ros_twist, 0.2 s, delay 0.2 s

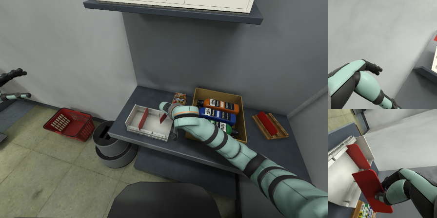R 459 -11 960, 50 -20 -84, 57 81 15, 0, tips 13 35 104, 19 45 105, 3 45 105. L 387 423 1175, 60 -80 -2, -79 -58 -22, 81, tips 13 10 103, 18 -89 104, 3 -89 105. Base. Head 1 48. Camera 106 3 1420, 62 1 -79, 2 -100 0

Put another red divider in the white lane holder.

right_twist: {linear: {x: 0.003, y: 0.084, z: -0.099}, angular: {x: -0.12, y: 0.38, z: 0.61}}
right_gripper: {position: 0.000}
right_thumb: {thumb_x: 0.000, thumb_y: 0.000, thumb_z: 0.000}
right_index: {index_x: 0.000, index_y: 0.000, index_z: 0.000}
right_middle: {middle_x: 0.000, middle_y: 0.000, middle_z: 0.000}
left_twist: {linear: {x: 0.000, y: 0.000, z: 0.000}, angular: {x: 0.00, y: 0.00, z: 0.00}}
left_gripper: {position: 0.081}
left_thumb: {thumb_x: 0.000, thumb_y: 0.000, thumb_z: 0.000}
left_index: {index_x: 0.000, index_y: 0.000, index_z: 0.000}
left_middle: {middle_x: 0.000, middle_y: 0.000, middle_z: 0.000}
cmd_vel: {linear: {x: 0.000, y: 0.000}, angular: {z: 0.00}}
head: {pan: 0.00, tilt: 0.00}
